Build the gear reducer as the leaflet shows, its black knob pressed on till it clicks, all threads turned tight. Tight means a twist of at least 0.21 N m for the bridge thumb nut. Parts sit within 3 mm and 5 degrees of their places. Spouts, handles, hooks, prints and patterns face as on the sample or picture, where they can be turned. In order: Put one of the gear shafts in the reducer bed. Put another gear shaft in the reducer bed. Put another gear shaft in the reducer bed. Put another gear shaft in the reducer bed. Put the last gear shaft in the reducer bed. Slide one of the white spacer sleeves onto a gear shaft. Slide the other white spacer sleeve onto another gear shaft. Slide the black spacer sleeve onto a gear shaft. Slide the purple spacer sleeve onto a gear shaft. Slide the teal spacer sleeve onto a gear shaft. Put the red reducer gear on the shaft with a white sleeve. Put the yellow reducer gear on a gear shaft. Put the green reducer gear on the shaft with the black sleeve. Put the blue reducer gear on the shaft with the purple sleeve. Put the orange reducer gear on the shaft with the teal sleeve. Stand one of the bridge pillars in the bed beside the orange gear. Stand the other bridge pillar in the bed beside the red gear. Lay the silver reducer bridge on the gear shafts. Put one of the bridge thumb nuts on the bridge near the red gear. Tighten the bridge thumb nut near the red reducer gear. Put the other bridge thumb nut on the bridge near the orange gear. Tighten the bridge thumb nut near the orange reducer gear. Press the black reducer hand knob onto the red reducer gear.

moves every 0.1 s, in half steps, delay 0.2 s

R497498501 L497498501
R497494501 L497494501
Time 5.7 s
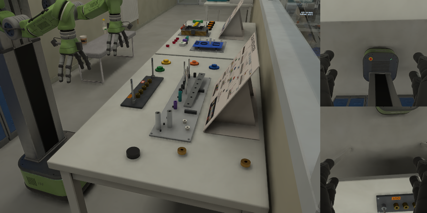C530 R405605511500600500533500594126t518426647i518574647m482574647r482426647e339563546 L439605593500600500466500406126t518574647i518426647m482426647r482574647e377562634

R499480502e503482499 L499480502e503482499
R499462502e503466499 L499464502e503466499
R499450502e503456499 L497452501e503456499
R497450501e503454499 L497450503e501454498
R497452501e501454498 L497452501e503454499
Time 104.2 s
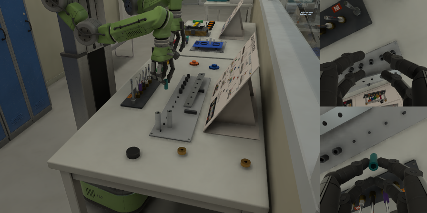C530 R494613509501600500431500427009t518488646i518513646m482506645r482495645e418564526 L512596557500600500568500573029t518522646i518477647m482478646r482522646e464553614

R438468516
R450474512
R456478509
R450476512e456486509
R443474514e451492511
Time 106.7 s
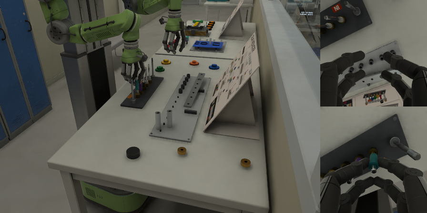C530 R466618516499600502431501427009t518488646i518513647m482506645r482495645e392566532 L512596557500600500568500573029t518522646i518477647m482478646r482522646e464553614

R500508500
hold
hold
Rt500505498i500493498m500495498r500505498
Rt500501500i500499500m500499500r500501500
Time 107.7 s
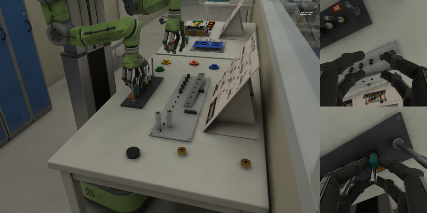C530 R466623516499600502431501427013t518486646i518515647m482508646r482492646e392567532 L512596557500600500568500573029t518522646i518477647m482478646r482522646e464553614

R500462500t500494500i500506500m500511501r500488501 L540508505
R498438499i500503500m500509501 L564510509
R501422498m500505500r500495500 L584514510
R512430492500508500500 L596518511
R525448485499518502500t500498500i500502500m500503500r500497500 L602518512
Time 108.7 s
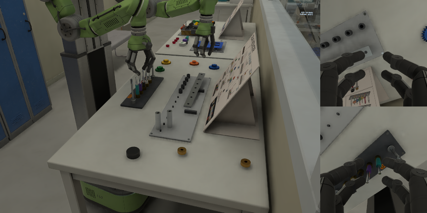C530 R477602508500600502413501450030t518477646i518523647m482522647r482477646e405562530 L551604562499600500568501573029t518522646i518477647m482478646r482522646e485554601

R578492441498564499500e583482468 L600518513
R562490436498564499500e572488467 L600516513e542492491
R540488432496564498500 L598516512
R510490425496564498500 L594516510
R486490421498562499500e516488479 L588512510
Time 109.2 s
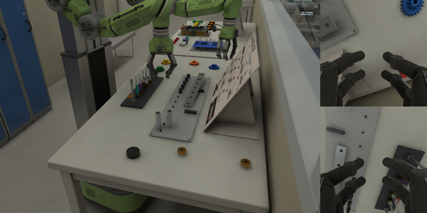C530 R498600491500600502400500509030t518477646i518523647m482523647r482477646e428559522 L579609565499600500568500573029t518522646i518477647m482478646r482522646e506551596

R466490421498560499500 L571510508
R455490425497556501500 L555506505
R456492434499548502500e502490481 L535506505
R463492441499540502500 L523502504
R471494454497534501500 L510500502
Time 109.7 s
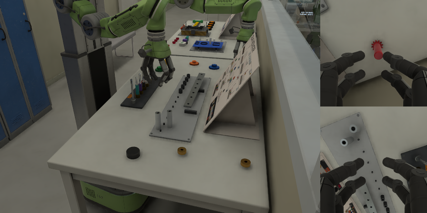C530 R491597468500600501423500564030t518477646i518523647m482523647r482477646e433556515 L600613567499600500568500573029t518522646i518477647m482478646r482522646e528541592

R476496465498526499500
R483496475500518500500
R488496483499512502500
hold
hold
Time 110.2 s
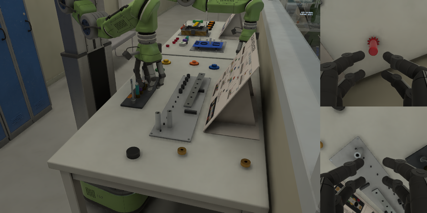C530 R485597459500600501439500579030t518477646i518523647m482523647r482477646e433556512 L602613568500600500568500573029t518522646i518477647m482478646r482522646e529540592

hold
hold
hold
L498500499
hold
hold
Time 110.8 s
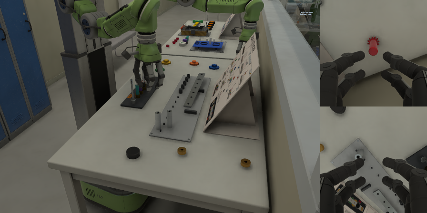C530 R485596458500600500440500580030t518477646i518523647m482523647r482477646e434556511 L602613568500600500568500573029t518522646i518477647m482478646r482522646e529540592

hold
L495506502
L492516503
L495526502
L497532501t500498500i500503500m500502500r500498500
L497530501t500495500i500505500m500504500r500495500
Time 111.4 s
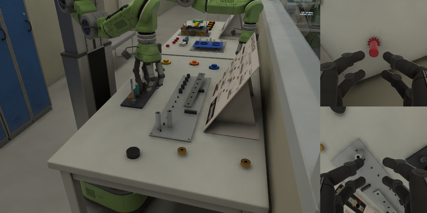C530 R485596458500600500440500580030t518477646i518523647m482523647r482477646e434556511 L601615567500600500568500573029t518522646i518477647m482478646r482522646e529541592

L497526501i500505500m500505500
L497518501t500495500i500505500m500505500r500495500
L495512502t500495500i500505500m500505500r500495500
L497504501t500495500i500505500m500505500r500495500
L497500501t500495500i500505500m500505500r500495500
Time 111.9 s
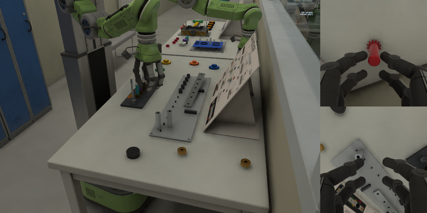C530 R485596458500600500440500580030t518477646i518523647m482523647r482477646e434556511 L601623567500600500568500573018t518517646i518483647m482483646r482517646e530542591

Lt500501500i500501500m500505500r500495500
Li500500499m500505500r500495500
Lm500505500r500495500
Lm500505500r500495500
Lm500505500r500495500
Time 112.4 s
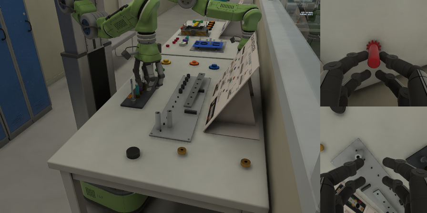C530 R485596458500600500440500580030t518477646i518523647m482523647r482477646e434556511 L601624567500600500568500573016t518516647i518484647m482490647r482509647e530542591

R497498501 Lt500497499i500504499m500503499r500497499
Lt500492497i500511496m500509495r500491495
Lt500488496i500517494m500515492r500485492
L497496501t500488495i500517493m500515492r500484492
L495490502
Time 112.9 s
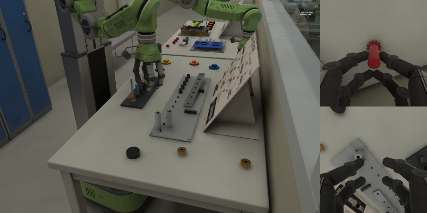C530 R485596458500600500440500580030t518477646i518523647m482523647r482477646e434556511 L601624567500600500568500573013t518514646i518486646m482494646r482506646e530542591

L488480501
L470472497
L451468493
L435470492500502500500
L430476490
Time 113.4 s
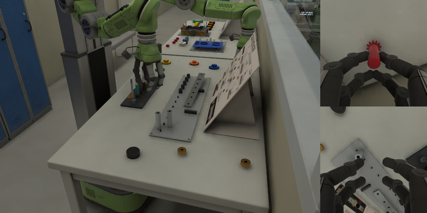C530 R485596458499600500440500580030t518477646i518523647m482523647r482477646e434556511 L599620567500600500568500573012t518514646i518486646m482494646r482505646e526545592

L438482491
L446486493
L438486491
L422484488
L407480486
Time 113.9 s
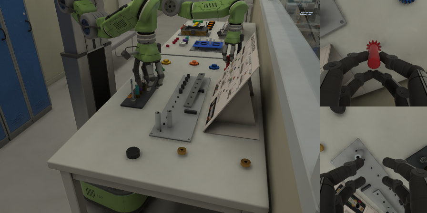C530 R485596458500600500440500580030t518477646i518523647m482523647r482477646e434556511 L582614565501600500569500572012t518514646i518486646m482494646r482505646e511552594

L399476485
L395476485
L395476485
L397478484
L397478484
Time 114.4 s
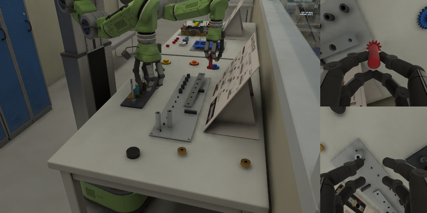C530 R485596458499600500440500580030t518477646i518523647m482523647r482477646e434556511 L558609561501600500569499572012t518514646i518486646m482494646r482505646e491556599

L397478486
L397476486
L395476485
L397478484
L405480487
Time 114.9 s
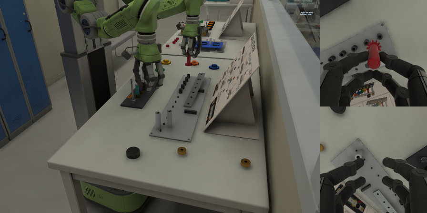C530 R485596458499600500440500580030t518477646i518523647m482523647r482477646e434556511 L530602556501600500569499572012t518514646i518486646m482494646r482505646e473557606

L413482489
L428484489e483490523
L442488491e490490517
L446490493e493494516
L443488494e493498515
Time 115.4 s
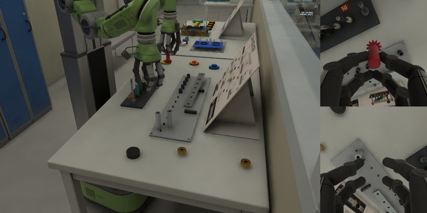C530 R485596458499600500440500580030t518477646i518523647m482523647r482477646e434556511 L506596552501600500569499572012t518514646i518486646m482494646r482505646e465555614

L432488491e497498516
L425490490e500498515
L442494493e499502511
L464502497499498502500e502504505
L483506499
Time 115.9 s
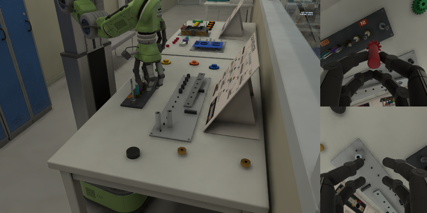C530 R485596458500600500440500580030t518477646i518523647m482523647r482477646e434556511 L489594549501600500569499572012t518514646i518486646m482494646r482505646e463554618

L494506499
hold
hold
L498500504
hold
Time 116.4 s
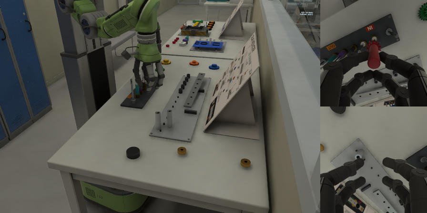C530 R485596458500600500440500580030t518477646i518523647m482523647r482477646e434556511 L484595549500600500568500573012t518514646i518486646m482494646r482505646e463555619

hold
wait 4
L498506504
L498512505501502498500
L498512504
L497516503
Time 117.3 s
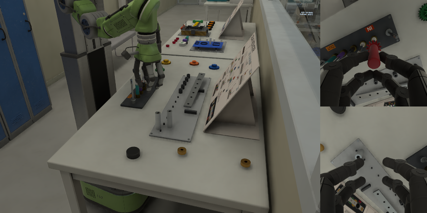C530 R485596458500600500440500580030t518477646i518523647m482523647r482477646e434556511 L484596549500600500569500572012t518514646i518486646m482494646r482505646e463556620

L497526501
L499538502
L499548502
L499552502
L499546502
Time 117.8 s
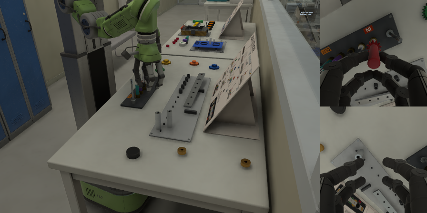C530 R485596458500600500440500580030t518477646i518523647m482523647r482477646e434556511 L484605549500600501569499572012t518514646i518486646m482494646r482505646e463561620

L499536502498500499500
L499526502
L497516503
L498508504
hold
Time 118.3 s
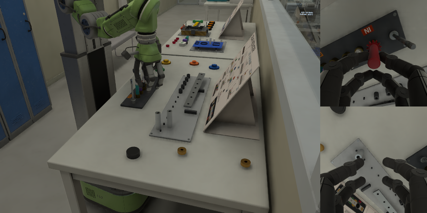C530 R485596458500600500440500580030t518477646i518523647m482523647r482477646e434556511 L484614549501600500569500572012t518514646i518486646m482494646r482505646e463566622

hold
Lt500492497i500513495m500511495r500489495
L497498501t500497499i500504498m500504498r500496498
Lt500501500i500499500m500499500r500501500
Lt500501500i500499500m500499500r500501500
Lt500502500i500499500m500498500r500502500
R497498501500502500500 L499496502t500502500i500498500m500498500r500502500
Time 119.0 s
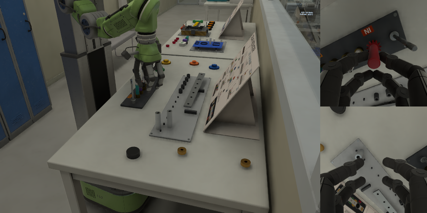C530 R485596458500600500440500580030t518477646i518523647m482523647r482477646e434556511 L484614549501600500569500572014t518515646i518485646m482493646r482506646e463566622

R488498497500510500500 L499480502t500506500i500494500m500493500r500507500
R476498491498520499500 L501460503t500508500i500492500m500487500r500514500
R461500484498532499500e484496506 L504442506500506500500t500505500i500494500r500513500e502492496
R448500479500544500500 L508430510500512500500t500499500i500500501m500494500r500507500
R436498473500554500500 L518436517500522500500t500503500i500497500m500493500r500508500
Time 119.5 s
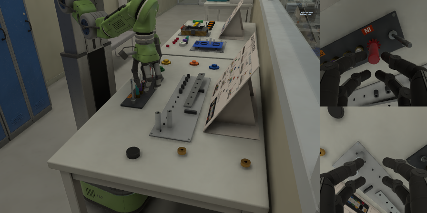C530 R482596456500600500449500586030t518477646i518523647m482523647r482477646e432556512 L484609549501600500570500572028t518523647i518479646m482484646r482516646e463564621

R429498472500560500500 L526454525502530501500t500509500i500491500m500489500r500511500
R427500471500562500500 L529472529503532499500t500514500i500486499m500485500r500515500
R428498469500562500500 L529486529501532498500i500489500
R429498468499560502500 L528496526500532500500
R428500469499560502500 L530502527500532500500
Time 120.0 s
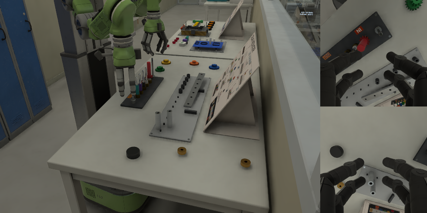C530 R464596448501600500501500600030t518477646i518523647m482523647r482477646e427557512 L491596555500600500585500553049t518533647i518468646m482469646r482532646e461556623

R428500469500562500500 L538504533501540498500
R430498470500562500500 L547504541501552498500e486496502
R431498468499560502500 L554504549501560498500e485502495
R435498470501556503500 L558504551501564498500e487500490
R441498475501550503500 L556504550503562499500e491500487
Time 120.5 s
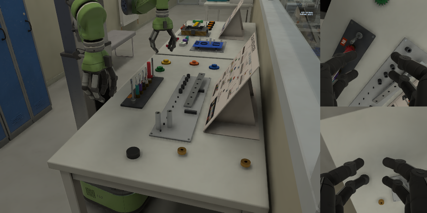C530 R444596439501600500556499583030t518477646i518523647m482523647r482477646e424560509 L502596564500600499599500515055t518536647i518465647m482465646r482536646e457555624

R450500479499544502500e495500491 L554504546503558499500e497502483
R459500484497536501500 L545502541501548498500e500504485
R466498487500528500500 L536502532501538498500
R477498492500518500500 L525502522501528498500
R485498495499512502500 L515500516501516498500
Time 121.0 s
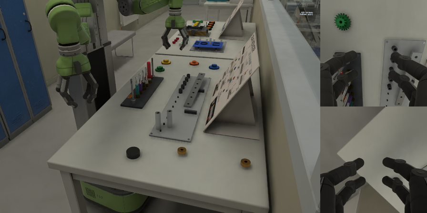C530 R431596433500600500584500554030t518477646i518523647m482523647r482477646e423560505 L515597575500600500594500467055t518536647i518465647m482464646r482536646e456555620

L506500507501508498500
R497498501500502500500 L501500503500502500500
hold
hold
hold
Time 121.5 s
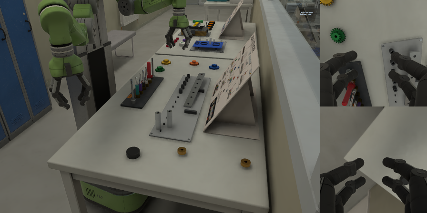C530 R427596431500600500590500545030t518477646i518523647m482523647r482477646e422560504 L519598578500600500589500454055t518536647i518465647m482464646r482536646e456554619

hold
hold
R500500504 L501500503
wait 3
B497503503
B489511511
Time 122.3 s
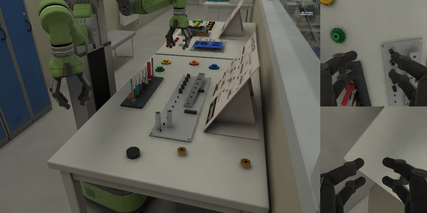C530 R428596432500600500589500545030t518477646i518523647m482523647r482477646e422560504 L519598578500600500589500454055t518536647i518465647m482464646r482536646e456554619

B478522522
B468531531
B462536536
B461537537
B464534534
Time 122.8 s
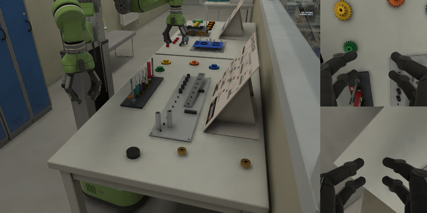C530 R434597445500600501586500551030t518477646i518523647m482523647r482477646e422560516 L514598598500600501592500461055t518536647i518465647m482464646r482536646e449554632

B472527527
B483516517
hold
hold
hold
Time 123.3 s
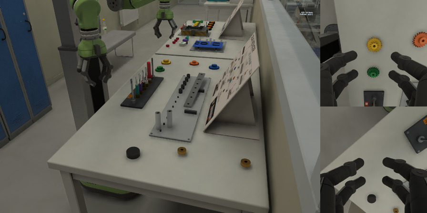C530 R438596469500600500580500560030t518477646i518523647m482523647r482477646e421560537 L503597629500600499595499470055t518536647i518465647m482464646r482536646e435554657

hold
hold
hold
hold
hold
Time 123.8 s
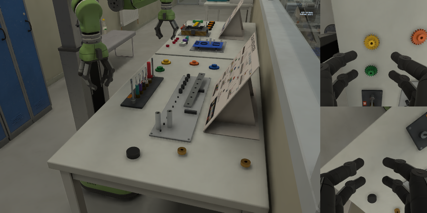C530 R439596467500600500580500559030t518477646i518523647m482523647r482477646e421560537 L504598627500600500595500470055t518536647i518465647m482464646r482536646e435554656

hold
hold
Lt500503501i500496501m500496501r500503501
Lt500514503i500486503m500486503r500514503
Lt500524503i500473502m500473503r500527503
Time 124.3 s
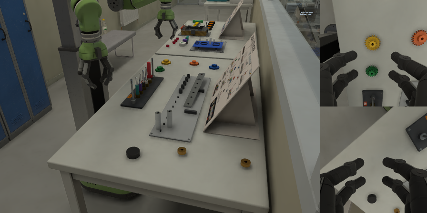C530 R439597467500600500580500559030t518477646i518523647m482523647r482477646e421560537 L504598627500600500595500470056t518536647i518465647m482464646r482536646e435554656

Lt500528500i500468499m500468500r500532500
Lt500524497i500475497m500475497r500525497
Lt500515497
hold
hold
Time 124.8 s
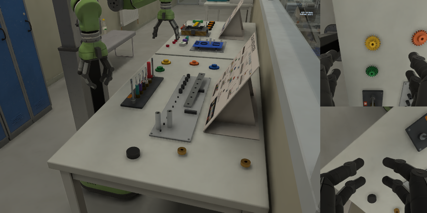C530 R439596467500600500580500559030t518477646i518523647m482523647r482477646e421560537 L504598627500600500595500470126t518572647i518428647m482428647r482572647e435554656

Lm500499500
Lt500498500i500501500m500501500r500499500
L498514504t500490500i500506500m500507500r500493500
L499532502t500488500i500512500m500512500r500488500
L497558501t500489500i500511500m500512500r500489500
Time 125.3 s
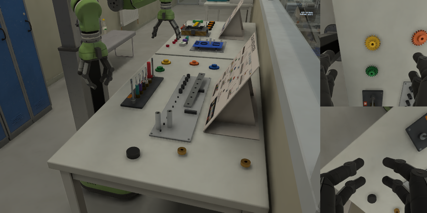C530 R439596467500600500580500559030t518477646i518523647m482523647r482477646e421560537 L504599627500600500595500470126t518571647i518429647m482429647r482571647e435555656

L497582501t500493500i500511500m500511500r500489500
L499590502t500494500i500511500m500511500r500489500
L498588504i500511500m500512500r500489500
L497578503t500495500i500511500m500511500r500489500
L497564501t500493499i500511497m500512496r500489496
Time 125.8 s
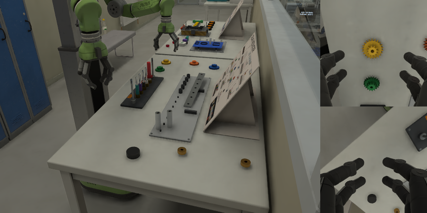C530 R439596467500600500580500559030t518477646i518523647m482523647r482477646e421560537 L504620627499600500595501470094t518557647i518447647m482447647r482553647e433564657

L499546502t500492499i500511493m500512491r500489492
L499530502t500491500i500510490m500507494r500491492
L497514501t500491496i500505493m500504493r500495493
L499504502t500491493i500502495m500502496r500497496
Lt500492491
